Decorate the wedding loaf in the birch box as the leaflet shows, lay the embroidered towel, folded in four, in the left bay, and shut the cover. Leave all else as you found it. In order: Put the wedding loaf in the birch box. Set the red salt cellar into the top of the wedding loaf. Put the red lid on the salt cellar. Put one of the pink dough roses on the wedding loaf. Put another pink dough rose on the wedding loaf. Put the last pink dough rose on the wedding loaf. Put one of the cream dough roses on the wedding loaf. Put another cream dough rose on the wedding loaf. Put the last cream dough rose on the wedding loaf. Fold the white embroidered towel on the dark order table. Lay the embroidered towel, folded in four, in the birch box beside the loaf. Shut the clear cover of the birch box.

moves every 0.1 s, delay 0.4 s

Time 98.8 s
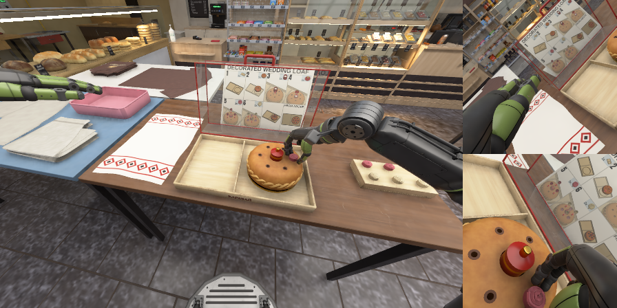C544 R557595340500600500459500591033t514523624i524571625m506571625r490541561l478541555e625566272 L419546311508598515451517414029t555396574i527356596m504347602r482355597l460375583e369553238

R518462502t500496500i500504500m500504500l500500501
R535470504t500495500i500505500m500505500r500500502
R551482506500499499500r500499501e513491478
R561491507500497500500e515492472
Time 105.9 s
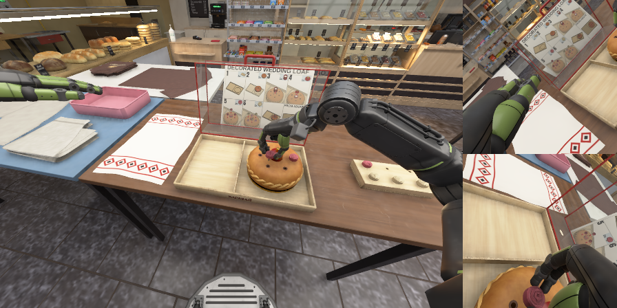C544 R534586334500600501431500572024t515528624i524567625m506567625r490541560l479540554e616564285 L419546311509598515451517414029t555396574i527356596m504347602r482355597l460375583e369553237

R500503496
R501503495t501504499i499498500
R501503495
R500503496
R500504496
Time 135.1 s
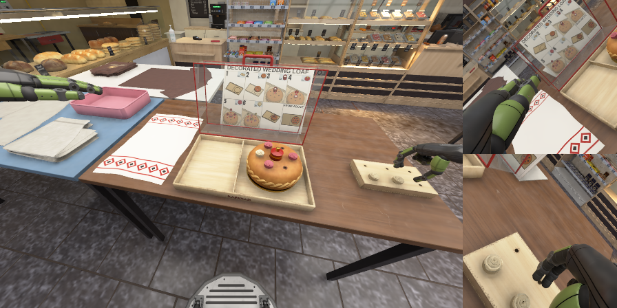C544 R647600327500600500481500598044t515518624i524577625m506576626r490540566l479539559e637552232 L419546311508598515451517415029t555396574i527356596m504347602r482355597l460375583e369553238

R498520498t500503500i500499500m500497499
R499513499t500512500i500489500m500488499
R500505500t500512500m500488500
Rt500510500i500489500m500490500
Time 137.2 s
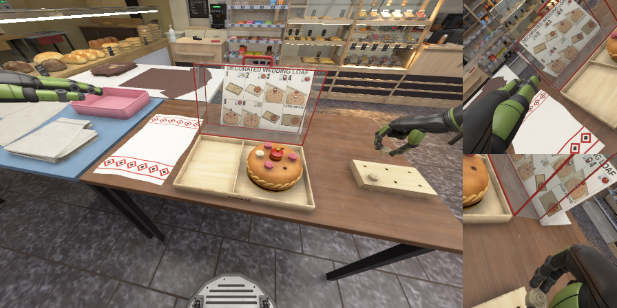C544 R625585340500600500448500585023t516528624i524565625m506567626r490541561l478540555e634560251 L419547311508598515451517415029t555396574i527356596m504347602r482355597l460375583e369553237

R440498486500484501500t500504499
R441500484500484500500
R441501483500484501500
R441501483500485501500
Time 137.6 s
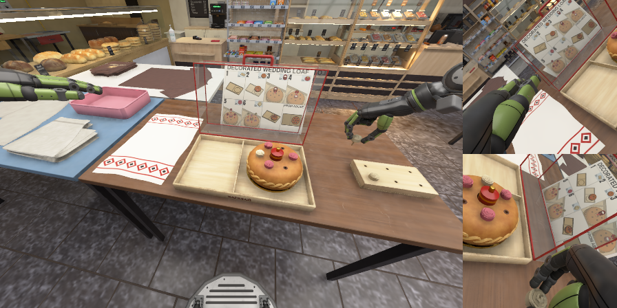C544 R601578345500600500425501566023t516528624i524565625m506567626r490541560l478540555e630561264 L419546311508598515451517414029t555396574i527356596m504347602r482355597l460375583e369553237

R445500485500486501500e489502518
R452501487500488500500
R462505490500491500500
R472511492500495501500
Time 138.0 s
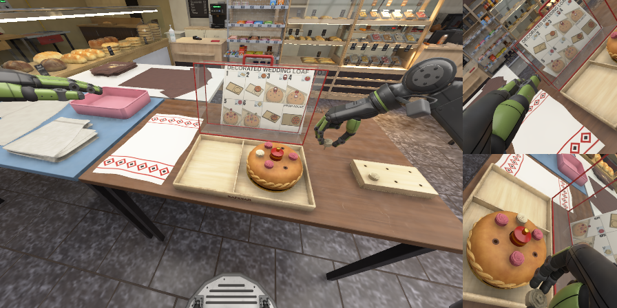C544 R575578339500600500411501546022t516529624i524565625m506566626r490542560l478540555e627563270 L419546311508598515451517414029t555396574i527356596m504347602r482355597l460375583e369553238

R481515495500498501500
R486515496
R491510497
hold
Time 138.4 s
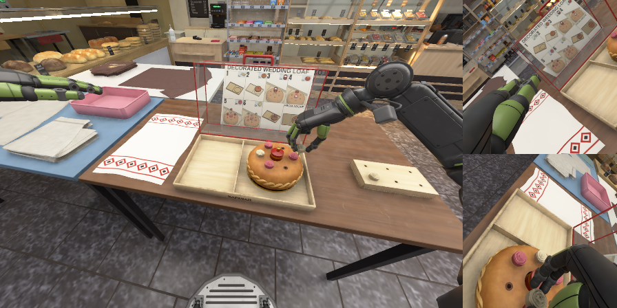C544 R554580333501600500404501529022t516529624i524565625m506566626r490542560l478540555e622564278 L419546311508598515451517414029t555396574i527356596m504347602r482355597l460375583e369553238

hold
hold
hold
R502501498
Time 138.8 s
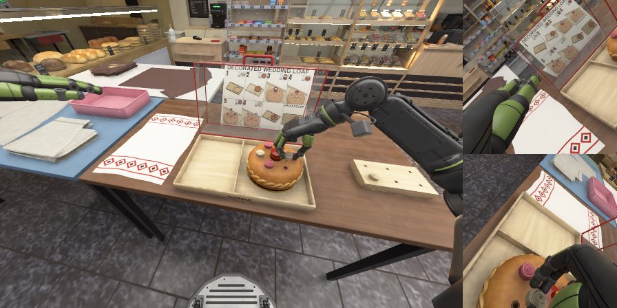C544 R547585332500600500404500527022t516529624i524565625m506566626r490542560l478540555e620567280 L419546311508598515451517415029t555396574i527356596m504347602r482355597l460375583e369553238

R502503496
R502504495
R502504496
R502504497
R502504497
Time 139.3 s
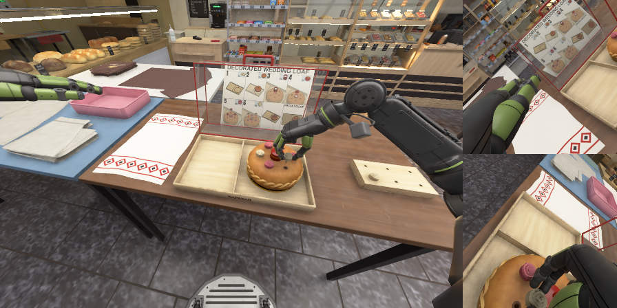C544 R547586331500600500404500527022t516529624i524565625m506566626r490542560l478540555e620567279 L419546311508598515451517414029t555396574i527356596m504347602r482355597l460375583e369553237

R501504497
R501504497
R501505498
R501505499
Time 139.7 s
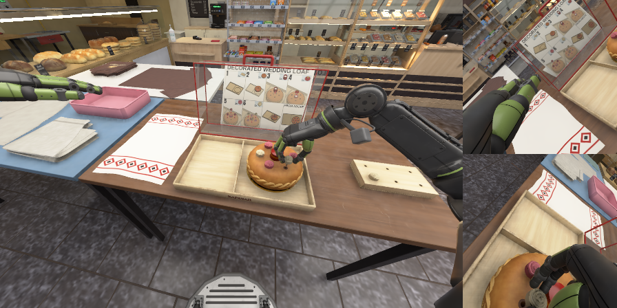C544 R548588330500600500404500527022t516529624i524565625m506566626r490542560l478540555e621568278 L419546311508598515451517414029t555396574i527356596m504347602r482355597l460375583e369553238

R501505500
R501505500
R501505499
R501505499
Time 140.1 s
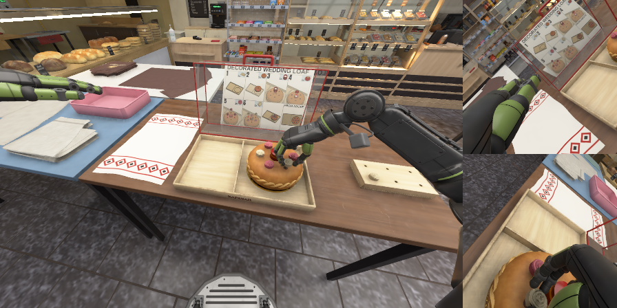C544 R548591329500600500404500527022t516529624i524565625m506566626r490542560l478540555e622569277 L419546311508598515451517414029t555396574i527356596m504347602r482355597l460375583e369553238

R501505499
R500505499
R500503499
hold
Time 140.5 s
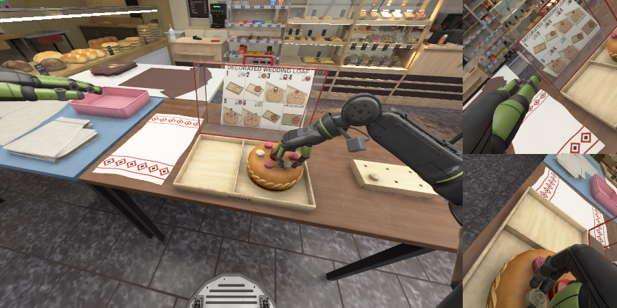C544 R548593329500600500404500527022t516529624i524565625m506566626r490542560l478540555e622570276 L419546311508598515451517414029t555396574i527356596m504347602r482355597l460375583e369553237

hold
Rt499503500
hold
Rt499502500m500498500
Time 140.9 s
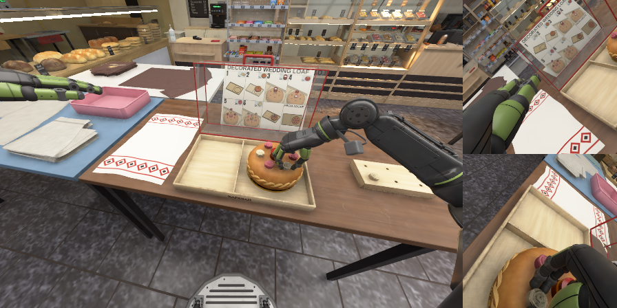C544 R548595329500600500404500527022t516529624i524565625m506566625r490542560l478540555e622570276 L419546311508598515451517414029t555396574i527356596m504347602r482355597l460375583e369553238

Rt500501500m500499500
R501500499t501499500i500502500m500501500
Rt501496500i500504500m500504500
Rt501495500i500505500m500504500
Rt500497500
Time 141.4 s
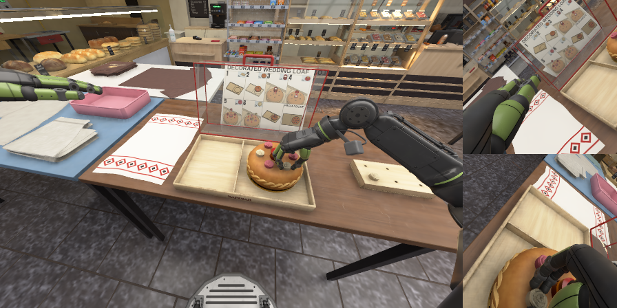C544 R548595329500600500404500527022t515529624i524565625m506566626r490542560l478540555e622570276 L419546311508598515451517414029t555396574i527356596m504347602r482355597l460375583e369553238

Rt500498500i500503500r500500502l500500501
Rl501499503
Rt499498500l501499504
Rr500500502l501499503
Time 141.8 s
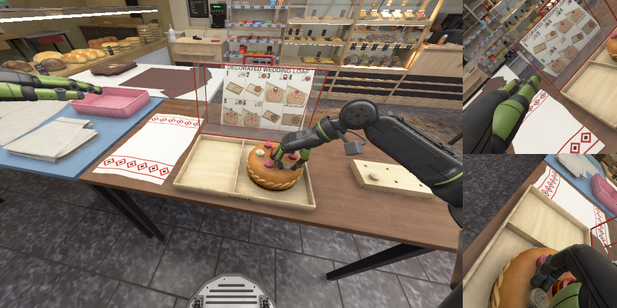C544 R548595329500600500404500527029t516526624i524568625m506570626r490542560l478540555e622570275 L419546311508598515451517414029t555396574i527356596m504347602r482355597l460375583e369553238

R500496499r500500502
R501486499r500500502l500500501
R503475500l500500501
R509467502r500499501
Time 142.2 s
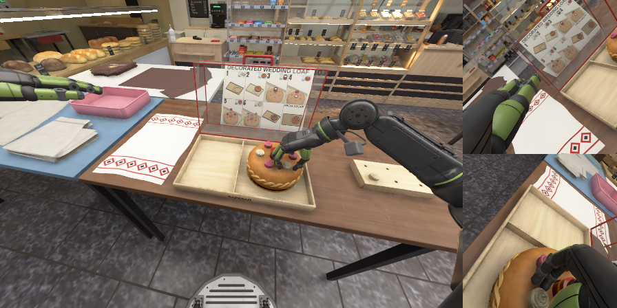C544 R548595329500600500404500527033t515523624i524571625m506571626r490541562l479539558e622570275 L419546311508598515451517414029t555396574i527356596m504347602r482355597l460375583e369553238

R520466504500503500500t500495500i500505500m500505499r500499501
R537474506500510500500
R551484508500517500500r500500501e518487474
R557492508500521500500r500500501
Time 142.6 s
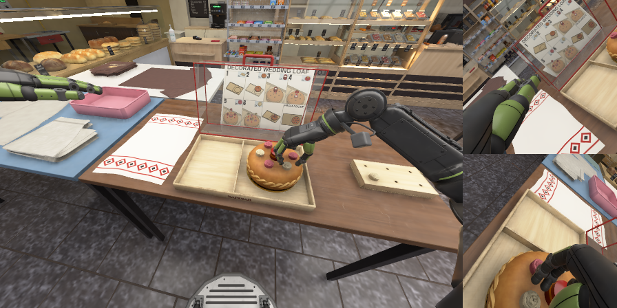C544 R549588329500600500404500527034t515522624i524571625m506571626r490541564l478539559e622569277 L419546311508598515451517414029t555396574i527356596m504347602r482355597l460375583e369553238

R558496507500522500500
R559498508500523500500
R558498508500523499500
R558499507500523499500
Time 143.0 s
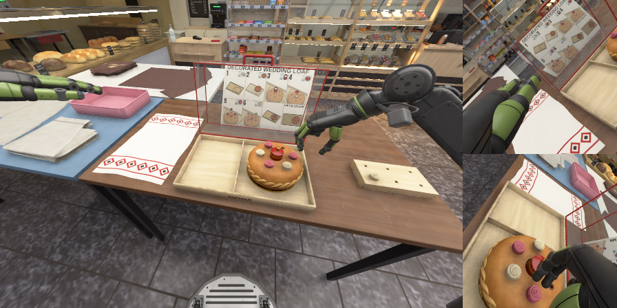C544 R566578333500600500410500544043t515518624i524576625m506576625r490541565l478539559e626563271 L419546311509598515451517414029t555396574i527356596m504347602r482355597l460375583e369552237

R558502505500523499500
R557507499501524499500
R555514493501524500500
R551521488500523500500
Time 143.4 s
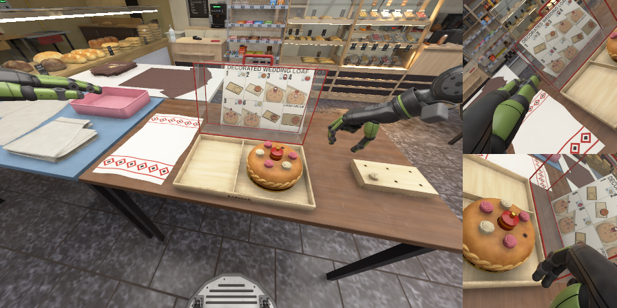C544 R591578336500600500430500571043t515518624i524576625m506576625r490540566l478539560e632560258 L419546311508598515451517415029t555396574i527356596m504347602r482355597l460375583e369553238

R544528487500520499500
R532533490500515499500
R520533493500510500500
R511527496500506500500
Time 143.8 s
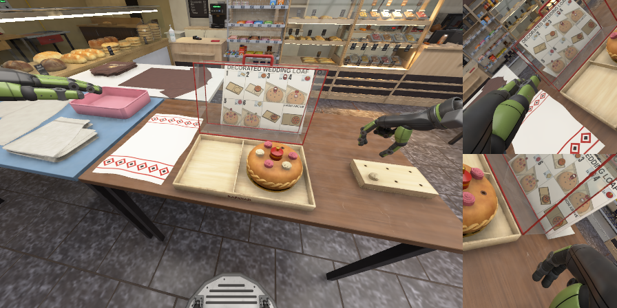C544 R615582335499600500459499591043t515518624i524576625m506576625r490540566l478539560e636558246 L419546311508598515451517415029t555396574i527356596m504347602r482355597l460375583e369553238

R506518498
R503508499500501499500
R501502500
hold
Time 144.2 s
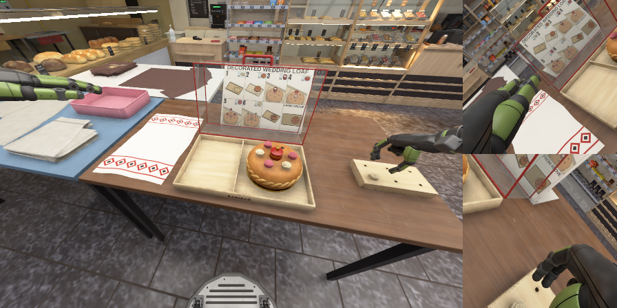C544 R627596331499600500479500598043t515518624i524576625m506576625r490540566l478539560e637554234 L419546311508598515451517415029t555396574i527356596m504347602r482355597l460375583e369553238

hold
R499499500
hold
R498499501
R497499501
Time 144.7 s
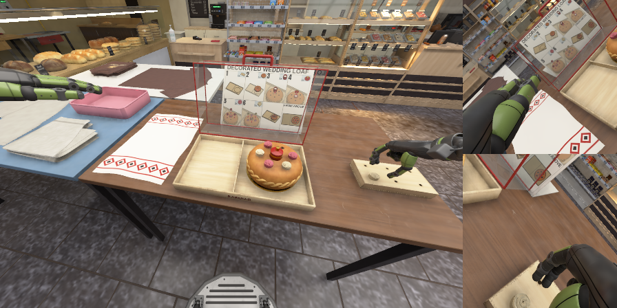C544 R629600331500600500480500598043t515518624i524576625m506576625r490540566l478539560e637553233 L419546311508598515451517415029t555396574i527356596m504347602r482355597l460375583e369553238

hold
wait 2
R500510497
R499520495500500501500
R499522496
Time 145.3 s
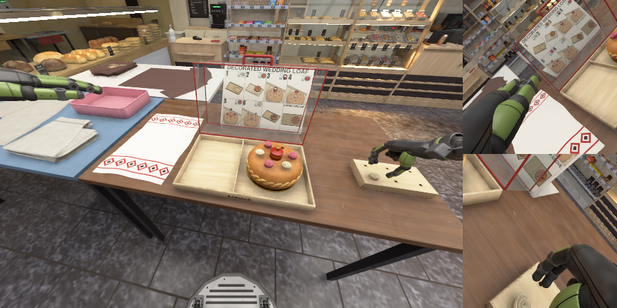C544 R628600331500600500480500598043t515518624i524576625m506576625r490540566l478539560e637554233 L419546311508598515451517415029t555396574i527356596m504347602r482355597l460375583e369553238

R500518499t500506500i500494500m500495500
R500510500t500512500i500488500m500489500
Rt500512500i500488500m500489500
Rt500502500i500499500m500499500
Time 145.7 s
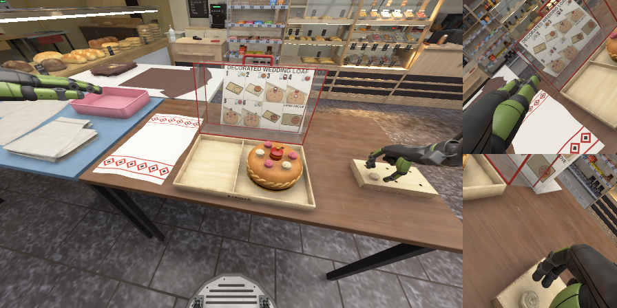C544 R628605330499600500480500598044t515518624i524576625m506576625r490540566l478539560e637553232 L419546311508598515451517415029t555396574i527356596m504347602r482355597l460375583e369553238

Rt501502499i500501499m500500499r500500498l500500498
R500500499r500500497l501500497
R500498500t500506499i500496500m500496500
R500489500r500500497l501501497
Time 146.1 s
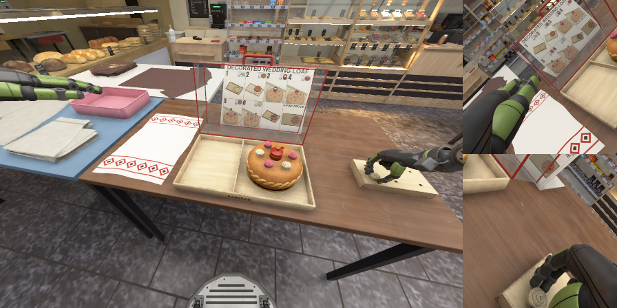C544 R628609330499600500480500598025t515527625i524566626m506568626r490540566l478539560e637553232 L419546311508598515451517415029t555396574i527356596m504347602r482355597l460375583e369553238

R499480500r500500497
R498474501m500496498
R497470502500499500500t500503499i499499499r500501498
R491463505500495500500m500497499r500501499
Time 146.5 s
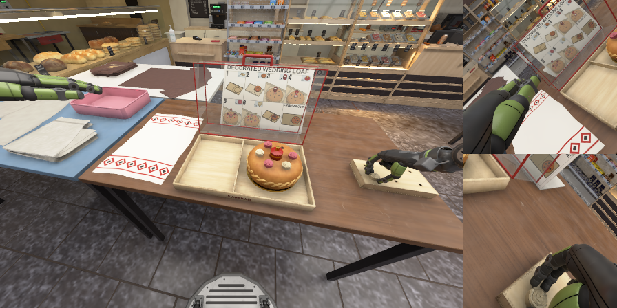C544 R628608330499600500480500598025t515528624i524566625m506569625r490540563l479539557e637553232 L419546311508598515451517415029t555396574i527356596m504347602r482355597l460375583e369553238

R483458509500491500500
R470460513500486500500m500498500
R458466516500481500500e497512536
R450475517500479500500e494509542
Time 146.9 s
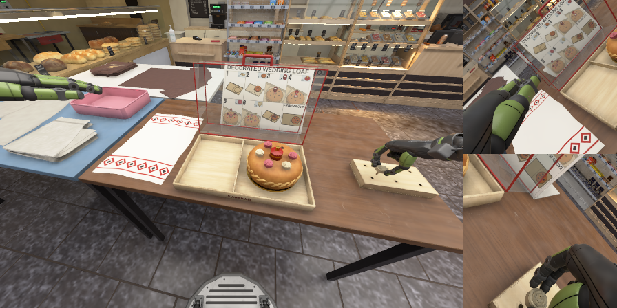C544 R627597331500600500479500598023t515528624i524565625m506567625r490541560l479540555e637553232 L419546311508598515451517415029t555396574i527356596m504347602r482355597l460375583e369553238

R447482517500480500500e491508541
R445490517500483500500
R444495517500485500500
R444499516500487500500
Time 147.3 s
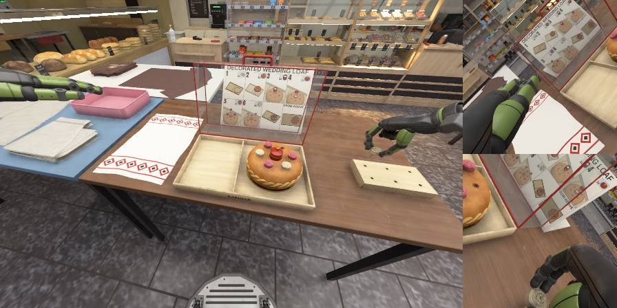C544 R613582336499600500457499590023t515528624i523565625m506567625r490541560l479540555e636558243 L419546311508598515451517415029t555396574i527356596m504347602r482355597l460375583e369553238

R444501516500488501500
R445501516500488501500
R446501516500488500500
R452502514500489500500e476500533
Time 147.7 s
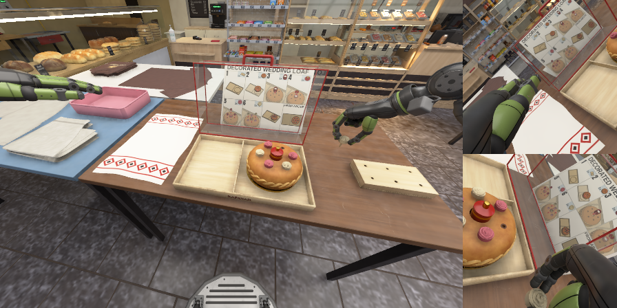C544 R589578344500600500436500577023t515528624i523565625m506567625r490541560l479540555e631561261 L419546311508598515451517414029t555396574i527356596m504347602r482355597l460375583e369553238

R460503512501491500500
R470507509501495501500
R478512506500498501500
R485514505500499500500
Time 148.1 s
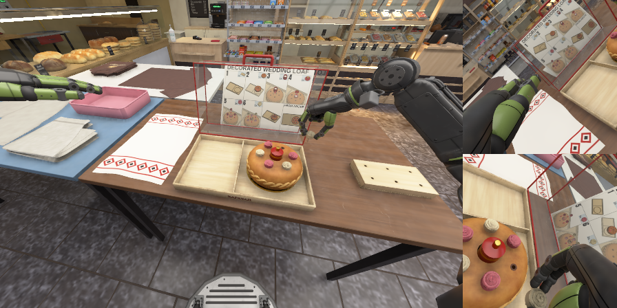C544 R566579351500600499423500564023t515528624i523565625m506567625r490541560l479540555e622563278 L419546311508598515451517414029t555396574i527356596m504347602r482355597l460375583e369553238

R489513504
R494508502
hold
hold
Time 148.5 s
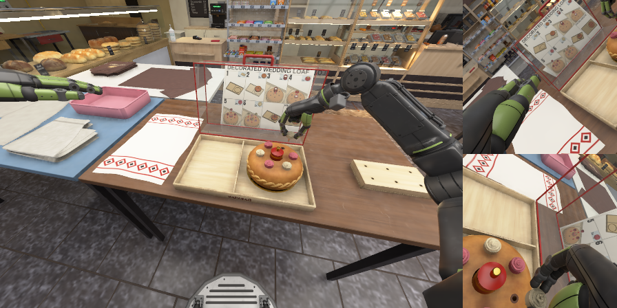C544 R554582354500600500419500559023t515528624i523565625m506567625r490541560l479540555e615565286 L419547311508598515451517414029t555396574i527356596m504347602r482355597l460375583e369553237

hold
hold
hold
R502499498
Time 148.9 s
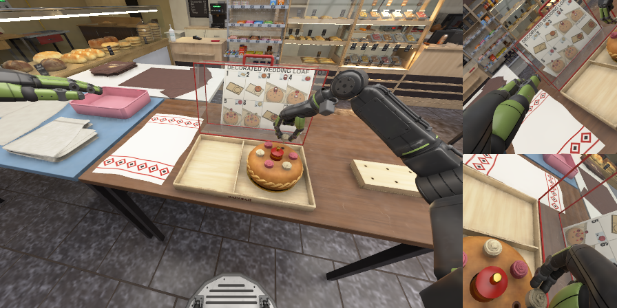C544 R551586356500600500419500558023t515528624i523565625m506567625r490541560l479540555e613566288 L419547311509598515451517414029t555396574i527356596m504347602r482355597l460375583e369553237

hold
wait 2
R501500498
R501502497
R500503496
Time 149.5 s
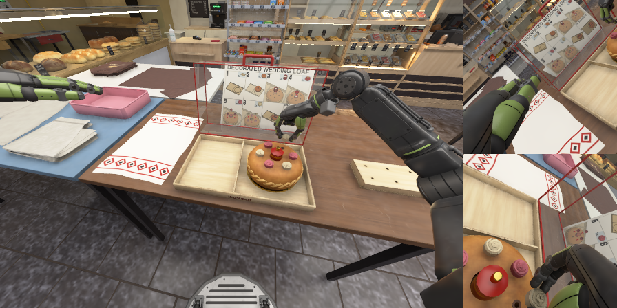C544 R551586356500600500419500558023t515528624i523565625m506567625r490541560l479540555e613566288 L419547311508598515451517414029t555396574i527356596m504347602r482355597l460375583e369553237

R500503496
R500504496
R500504496
R501504496
R501504497
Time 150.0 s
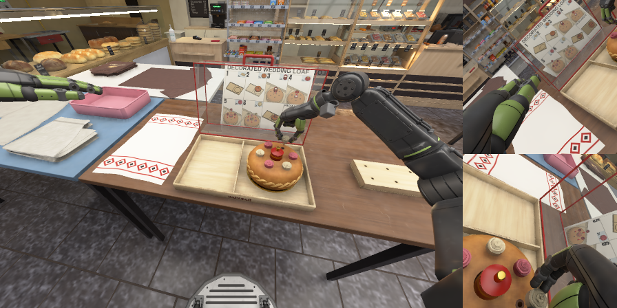C544 R551587355500600500419500558023t515528624i523565625m506567625r490541560l479540555e614567287 L419546311508598515451517414029t555396574i527356596m504347602r482355597l460375583e369553237

R500505498
R500505499
R501505499
R501505499
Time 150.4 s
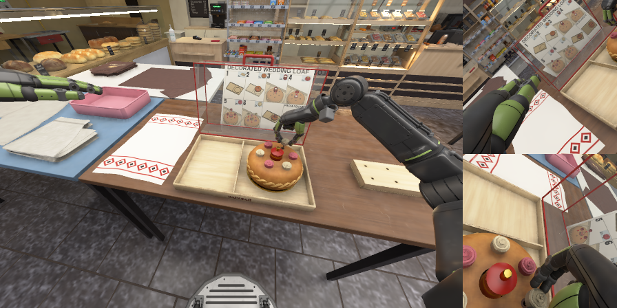C544 R551589353500600500419500558023t515528624i523565625m506567625r490541560l479540555e614568286 L419546311509598515451517414029t555396574i527356596m504347602r482355597l460375583e369553237

R501505499
R501505499
R501505498
R500505498
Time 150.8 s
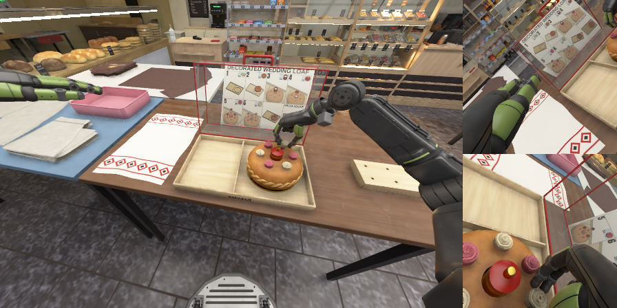C544 R551592353500600500419500558023t515528624i523565625m506567625r490541560l479540555e615569285 L419547311509598515451517414029t555396574i527356596m504347602r482355597l460375583e369553237

hold
R501500499
hold
hold
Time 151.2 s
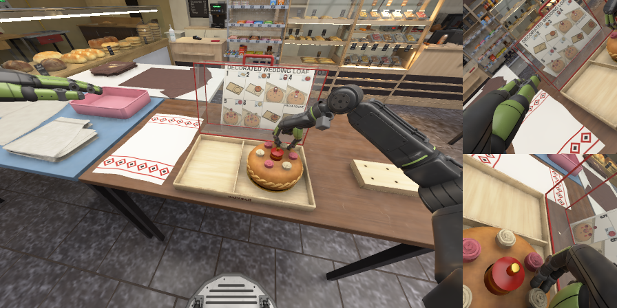C544 R551594353500600500419500558023t515528624i523565625m506567625r490541560l479540555e615570285 L419546311508598515451517414029t555396574i527356596m504347602r482355597l460375583e369553237

Rt500501500
Rt500501500i500499500m500499500
Rt500498500i500502500m500502500
Rt500496500i500504500m500504500
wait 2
Rt500498500i500502500r500500502l500500502
Rr500500503l500499502
R500495499l500499504 L504499502
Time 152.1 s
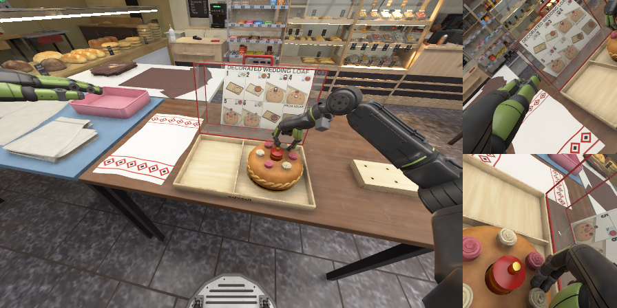C544 R551595353500600500419500558026t515527624i523567625m506569625r490541560l479540555e615571285 L419546311508598515451517414029t555396574i527356596m504347602r482355597l460375583e369553237

R501485499t500499501r500500502 L513499509
R503475499r500500502 L524499518
R508470498t500499500i500501500 L535499527
R511470497r500500502 L540498532
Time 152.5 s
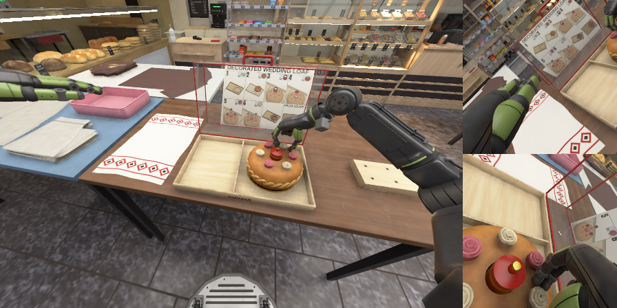C544 R551595353500600500419500558032t515524624i523570625m506571625r490541563l479539557e615571285 L419546311508598515451517414029t555396574i527356596m504347602r482355597l460375583e369553237

R512474496r500499501 L538498531500501500500
R509482496r500499501e504490497 L532499525
R505490497 L524498517
L515499510
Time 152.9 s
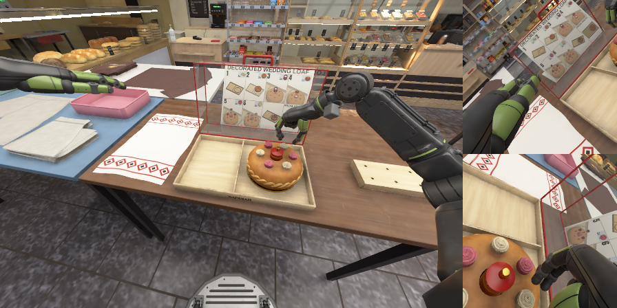C544 R553585353500600500419500558034t515523624i523571625m506571625r490541565l479539559e615567286 L430547320509599515451517414029t555396574i527356596m504347602r482355597l460375583e372554252

L506499504
hold
hold
hold
